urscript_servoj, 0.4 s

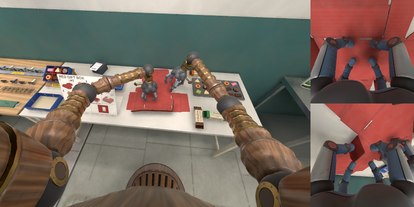R joints 19 56 -55 56 66 -85 -69, 841 -71 943, -2 42 -91, -4 90 42, 70, tips 0 -45 179, 45 0 179, 0 45 179, -45 0 179. L joints 29 64 -92 76 65 -82 -83, 746 108 871, 0 -1 -100, 67 74 0, 71, tips 0 45 178, 46 0 178, 0 -45 179, -45 0 179. Torso joints 449. Base. Head 5 55. Camera 106 6 1683, 57 5 -82, 9 -100 0
servoj([0.3315, 0.9773, -0.9605, 0.9811, 1.1572, -1.4918, -1.1977]) # right
rq_move(163) # right
set_thumb([0.000, -0.045, 0.179]) # right
set_index([0.045, 0.000, 0.179]) # right
set_middle([0.000, 0.045, 0.179]) # right
set_ring([-0.045, 0.000, 0.179]) # right
servoj([0.5009, 1.1089, -1.5983, 1.3314, 1.1278, -1.4320, -1.4427]) # left
rq_move(163) # left
set_thumb([0.000, 0.045, 0.178]) # left
set_index([0.046, 0.000, 0.178]) # left
set_middle([0.000, -0.045, 0.179]) # left
set_ring([-0.045, 0.000, 0.179]) # left
set_torso([0.449])
set_base([0.000, 0.000, 0.0000])
set_head([0.0861, 0.9606])

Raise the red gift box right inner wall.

servoj([0.3282, 0.9800, -0.9597, 0.9743, 1.1587, -1.4918, -1.1999]) # right
rq_move(175) # right
set_thumb([0.000, -0.035, 0.179]) # right
set_index([0.055, 0.000, 0.180]) # right
set_middle([0.000, 0.039, 0.180]) # right
set_ring([-0.039, 0.000, 0.180]) # right
servoj([0.4928, 1.0966, -1.6095, 1.3091, 1.1183, -1.4185, -1.4472]) # left
rq_move(161) # left
set_thumb([0.000, 0.044, 0.179]) # left
set_index([0.046, 0.002, 0.180]) # left
set_middle([-0.002, -0.047, 0.180]) # left
set_ring([-0.048, 0.001, 0.181]) # left
set_torso([0.448])
set_base([0.000, 0.000, 0.0001])
set_head([0.0848, 0.9608])
